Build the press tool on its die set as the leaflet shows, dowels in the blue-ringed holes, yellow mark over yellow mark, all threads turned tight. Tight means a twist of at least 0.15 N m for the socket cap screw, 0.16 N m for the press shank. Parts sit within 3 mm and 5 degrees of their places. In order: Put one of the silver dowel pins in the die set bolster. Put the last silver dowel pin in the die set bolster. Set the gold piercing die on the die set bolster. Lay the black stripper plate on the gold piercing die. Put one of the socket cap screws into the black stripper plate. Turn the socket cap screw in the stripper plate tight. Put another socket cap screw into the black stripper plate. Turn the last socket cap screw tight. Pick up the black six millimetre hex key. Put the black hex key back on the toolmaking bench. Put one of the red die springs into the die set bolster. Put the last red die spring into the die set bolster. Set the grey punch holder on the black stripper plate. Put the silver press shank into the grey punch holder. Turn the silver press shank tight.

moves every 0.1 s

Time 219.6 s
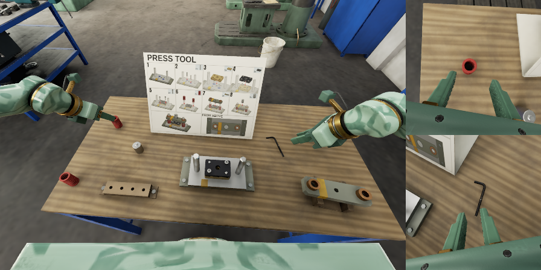C554 R582609326469588535577501564024e642544252 L412617356514587547596500472057e377539270 E500554

R502485492504490502500 L498514511
R501493496 L500506505501499500500
hold
L500499500
hold
hold
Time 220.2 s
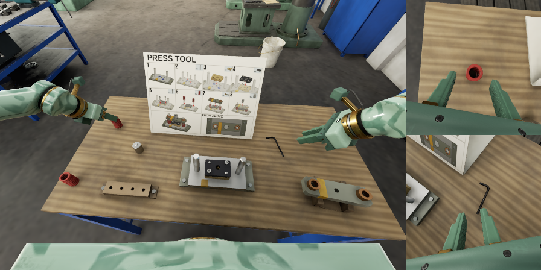C554 R582605324465587536571500571024e643542247 L412621359513587548597500474057e379541273 E500554

hold
L501505501
L503510503
L504517507
L503521510e512507517
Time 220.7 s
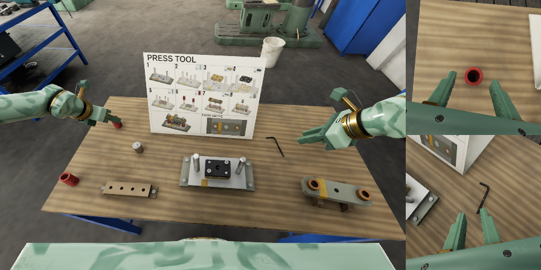C554 R582605324465587536571500571024e643542247 L413625361513587548597500474057e381543276 E500554

L503519509e511507514
L502512507
L501506503
hold
L500500500
hold
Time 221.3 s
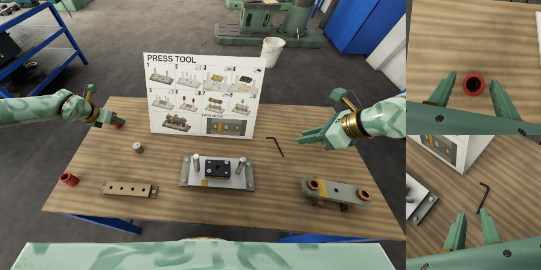C554 R582606324465587536571500571024e643542248 L413632364513587548597500474057e385546280 E500554

L500500500500500500460
L500499500500500500460
L500499499500500500460
L500499499500500500490
L500499500500500500490
L500499500500500500490
hold
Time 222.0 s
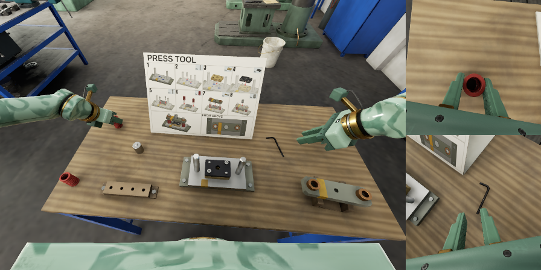C554 R582606324465587536571500571024e643542247 L414632364513587548597500474031e385546280 E500554

hold
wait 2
L500494499
L502488498500501500500
L510479495500502501500
L519472491499503501500
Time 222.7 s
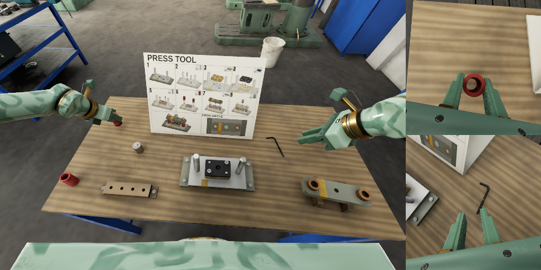C554 R582606324465587536571500571024e644542247 L416627363513587548596501473031e383543279 E500554

L529471486499505501500
L538475482499507500500
L542478480498509500500
L545480479498510501500e505487507
L547482478498511501500e508488510
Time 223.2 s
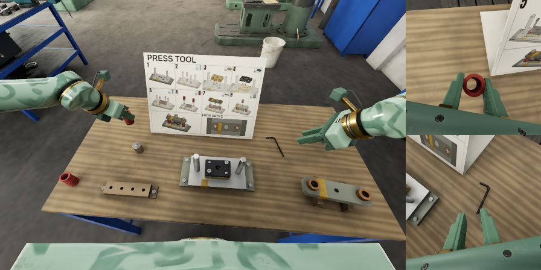C554 R582605324465587536571500571024e643542247 L438612352518588543591502458031e383536279 E500554

L548483477498513501500e509490511
L548484477498514500500e513490514
L548485477498514500500e514490515
L549484477499514500500e516490516
L549486477499515500500e518490517
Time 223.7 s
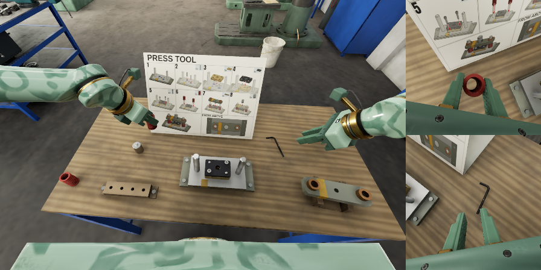C554 R582606324465587536571500571024e643542247 L465604340528589535577501436031e390531286 E500554

L548486477499515499500
L548487476499515499500
L548487477500515499500
L548487477500514499500
L547488477500514499500
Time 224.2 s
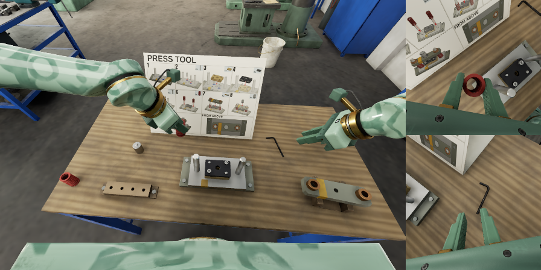C554 R582606324465587536571500571024e643542248 L492597328537589525556500417031e403527297 E500554

L547489477500514498500e532494517
L547490477501513498500e534494516
L547490477501511498500e536496515
Re500498500 L547491478501510498500e537497514
L546493478501510498500e539498511
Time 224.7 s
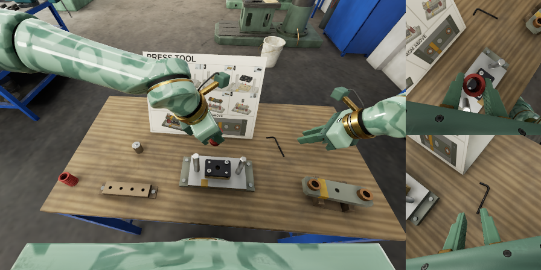C554 R582605324465587536571500571024e643542247 L518592316544588517536500407031e422524305 E500554

L545496478501509498500
L542502479500507498500
L533510484500505498500
L523515490501503499500
L512515495501502499500
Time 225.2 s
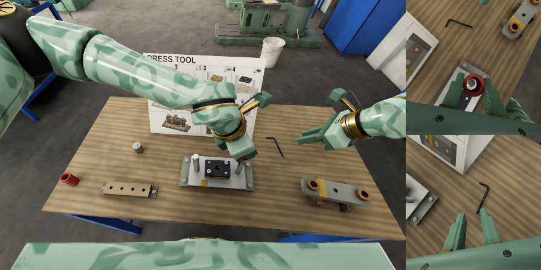C554 R582606324465587535571500571024e643542248 L537597308548587513526501403031e441528309 E500554

L503511498
hold
L499501500
hold
hold
L499501500
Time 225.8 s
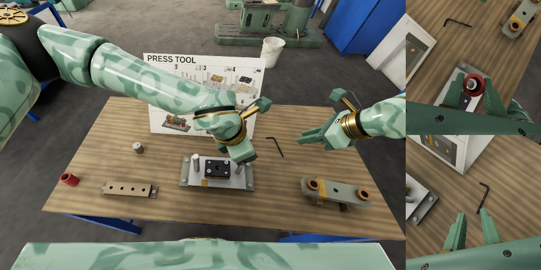C554 R582606324465587536571500571024e643542248 L537599307548587513526501403031e442530310 E500554

L499504500
L499507500500500499500
L499510500
L499515500
L500519499
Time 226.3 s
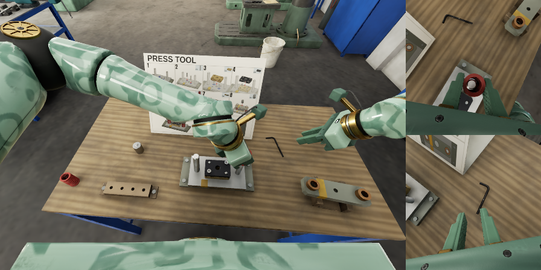C554 R582606324465587536571500571024e643542248 L537605308549586513526500403031e442534310 E500554

L500524499
L500527500e503516501
L499529500
L499528499
L500524499
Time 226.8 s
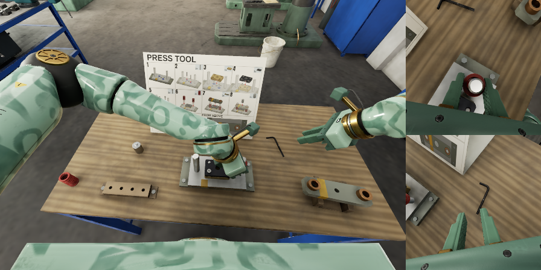C554 R582605324465587536571500571024e643542247 L537619307549586513526500403031e444543310 E500554

L500519499
L500512500
L499507500
hold
hold
L500500499
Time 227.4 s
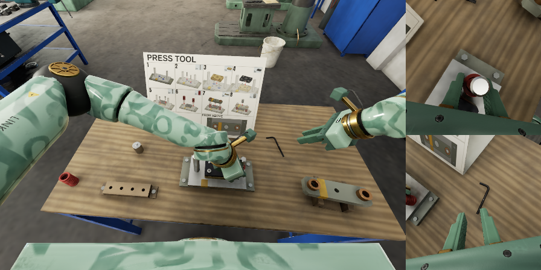C554 R582605324465587536571500571024e643542247 L537625308549586513526500403031e445548309 E500554

hold
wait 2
L500500500500500500519
L500499500
L498497499
L494489498
